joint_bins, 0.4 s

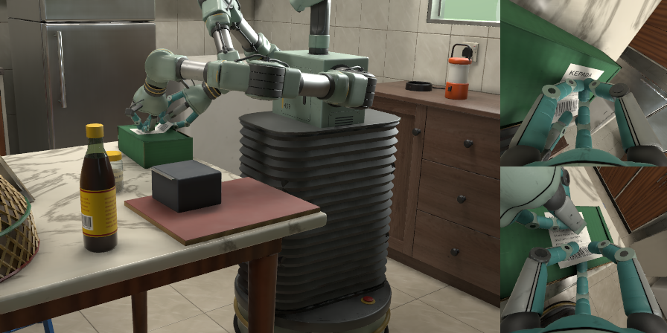R joints 135 -8 -131 114 -124 95 31, 511 -70 102, 67 -48 -57, -61 -79 -5, 19, tips 0 -17 146, 15 8 146, -18 7 148. L joints 99 16 -92 72 -81 74 1, 580 -68 88, 0 -60 -80, 87 -40 30, 0, tips 0 8 146, 4 -4 145, -8 -4 147. Torso joints 137. Base. Camera 1167 1528 453, -49 -83 -27, -86 50 2

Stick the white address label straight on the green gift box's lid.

136 128 137 141 133 134 133 35 128 128 128 128 128 128 129 128 127 128 128 128 128 128 128 128 0 128 129 128 128 128 128 128 128 128 128 128 128 128
